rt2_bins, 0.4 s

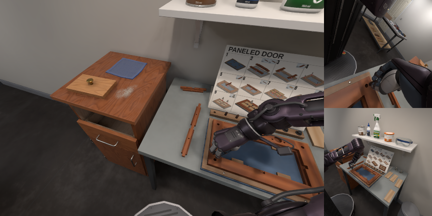R 274 -237 82, 1 0 -100, -1 100 0, 3, tips 12 30 104, 20 45 105, 5 46 105, -8 35 50, -18 33 46. Base. Camera 128 -16 515, 66 -12 -74, -17 -98 0

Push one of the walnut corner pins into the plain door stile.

0 128 128 115 128 126 128 255 128 128 128 128 128 128 128 128 128 128 128 128 128 128 128 128 128 128
